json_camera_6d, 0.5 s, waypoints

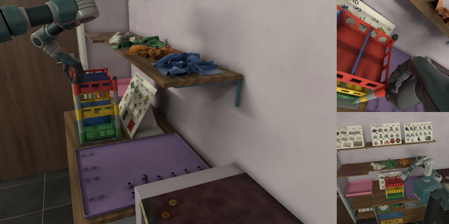R -439 -151 1224, 1 93 37, 99 -5 11, 15, tips 14 32 124, 21 61 126, 4 62 126, -12 56 122, -28 57 110. Base. Camera 679, 1 -92 -38
{"arm": {"position": [-0.439, -0.151, 1.224], "rotation": [-0.127, -0.369, 0.921, 0.992, -0.054, 0.115], "gripper": 0.015, "thumb": [0.014, 0.032, 0.124], "index": [0.021, 0.061, 0.126], "middle": [0.004, 0.062, 0.126], "ring": [-0.012, 0.056, 0.122], "little": [-0.028, 0.057, 0.110]}, "base": [0.000, 0.000, 0.000]}

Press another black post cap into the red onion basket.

{"arm": {"position": [-0.439, -0.155, 1.222], "rotation": [-0.127, -0.369, 0.921, 0.992, -0.053, 0.115], "gripper": 0.000, "thumb": [0.018, 0.062, 0.111], "index": [0.020, 0.043, 0.118], "middle": [0.004, 0.053, 0.122], "ring": [-0.012, 0.056, 0.122], "little": [-0.028, 0.058, 0.110]}, "base": [0.000, 0.000, 0.000]}
